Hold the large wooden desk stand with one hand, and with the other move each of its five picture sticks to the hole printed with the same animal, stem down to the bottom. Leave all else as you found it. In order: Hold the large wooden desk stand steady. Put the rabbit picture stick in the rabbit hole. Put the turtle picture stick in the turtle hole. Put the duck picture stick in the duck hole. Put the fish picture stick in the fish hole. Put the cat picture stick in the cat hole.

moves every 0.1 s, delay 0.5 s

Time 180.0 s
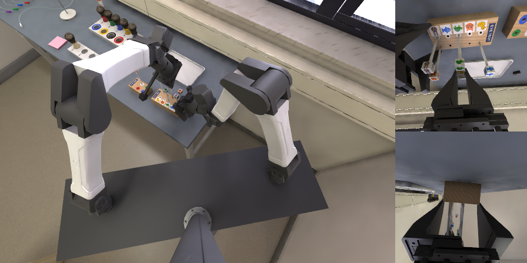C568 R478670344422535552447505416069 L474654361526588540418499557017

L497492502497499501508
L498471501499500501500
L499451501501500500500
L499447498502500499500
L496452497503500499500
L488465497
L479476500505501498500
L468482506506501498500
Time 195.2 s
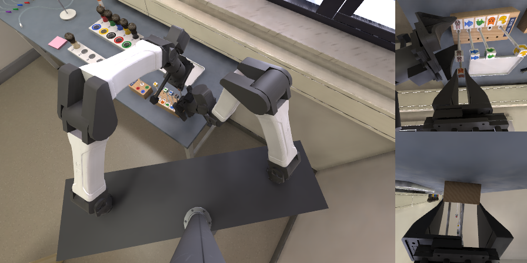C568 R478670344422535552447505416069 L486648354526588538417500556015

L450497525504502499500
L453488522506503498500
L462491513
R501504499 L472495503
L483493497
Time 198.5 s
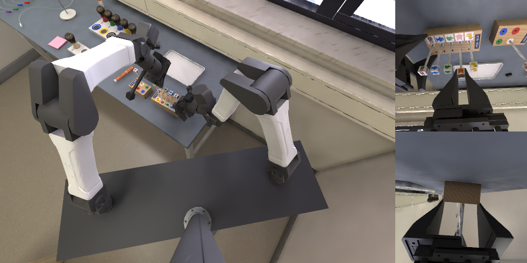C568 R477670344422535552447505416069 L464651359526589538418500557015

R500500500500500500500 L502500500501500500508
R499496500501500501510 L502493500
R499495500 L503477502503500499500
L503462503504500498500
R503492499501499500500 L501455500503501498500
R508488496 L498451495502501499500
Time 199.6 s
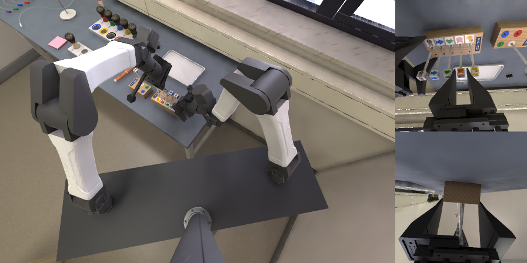C568 R477670344422535552447506416075 L464652358526588539418499557023

R529482481 L485487464501501499500
R518490488
hold
hold
hold
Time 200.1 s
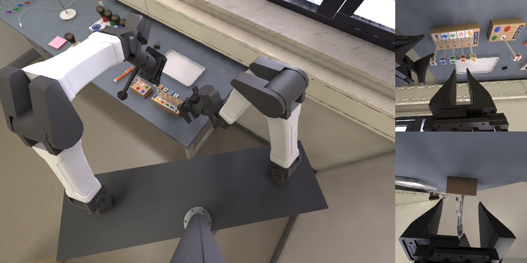C568 R485664340422535552446506416075 L461638352527587541418499557023

hold
hold
hold
hold
hold
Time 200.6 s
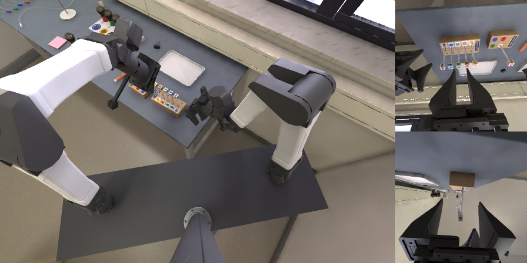C568 R491660336422534552447506416075 L458636343527587540418499557023

hold
hold
hold
hold
hold
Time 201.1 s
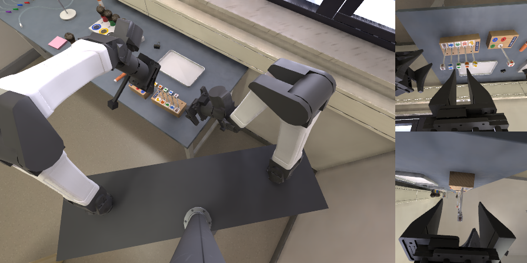C568 R491660336422534552447506416075 L458636343527587540418499557023

hold
hold
hold
hold
hold
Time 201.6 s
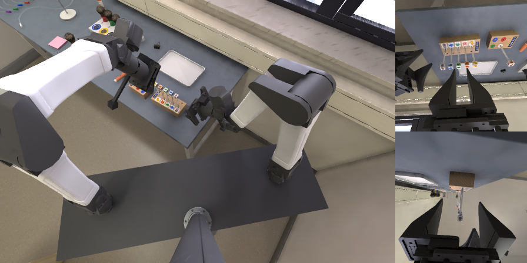C568 R491660336422534552447506416075 L458636343527587540418499557023

done
